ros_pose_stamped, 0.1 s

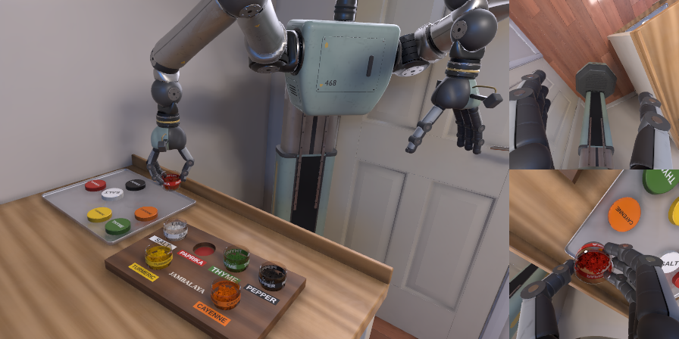R 177 -525 98, 0 -1 -100, -12 -99 1, 48, tips 0 -34 145, 23 23 147, 0 32 146, -23 20 147. L 481 56 275, 0 0 -100, 0 -100 0, 126, tips 0 76 145, 23 -74 147, 0 -74 147, -23 -74 147. Base. Camera 1079 -522 502, -89 23 -39, 23 97 5
right_pose: {position: {x: 0.1775, y: -0.5251, z: 0.0980}, orientation: {x: 0.998, y: -0.059, z: 0.001, w: 0.004}}
right_gripper: {position: 0.0481}
right_thumb: {thumb_x: 0.0000, thumb_y: -0.0341, thumb_z: 0.1450}
right_index: {index_x: 0.0230, index_y: 0.0227, index_z: 0.1467}
right_middle: {middle_x: 0.0000, middle_y: 0.0317, middle_z: 0.1465}
right_ring: {ring_x: -0.0230, ring_y: 0.0205, ring_z: 0.1466}
left_pose: {position: {x: 0.4812, y: 0.0564, z: 0.2751}, orientation: {x: -1.000, y: 0.000, z: 0.001, w: 0.001}}
left_gripper: {position: 0.1261}
left_thumb: {thumb_x: 0.0000, thumb_y: 0.0758, thumb_z: 0.1449}
left_index: {index_x: 0.0230, index_y: -0.0741, index_z: 0.1465}
left_middle: {middle_x: 0.0000, middle_y: -0.0741, middle_z: 0.1465}
left_ring: {ring_x: -0.0230, ring_y: -0.0741, ring_z: 0.1465}
base: {forward: 0.0000, left: 0.0000, turn_left: 0.000}

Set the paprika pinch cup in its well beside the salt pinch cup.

right_pose: {position: {x: 0.2227, y: -0.5104, z: 0.1130}, orientation: {x: 0.998, y: -0.059, z: 0.001, w: 0.002}}
right_gripper: {position: 0.0332}
right_thumb: {thumb_x: 0.0000, thumb_y: -0.0233, thumb_z: 0.1430}
right_index: {index_x: 0.0230, index_y: 0.0151, index_z: 0.1448}
right_middle: {middle_x: 0.0000, middle_y: 0.0270, middle_z: 0.1456}
right_ring: {ring_x: -0.0230, ring_y: 0.0147, ring_z: 0.1450}
left_pose: {position: {x: 0.4813, y: 0.0567, z: 0.2749}, orientation: {x: -1.000, y: 0.000, z: 0.001, w: 0.001}}
base: {forward: 0.0000, left: 0.0001, turn_left: 0.001}
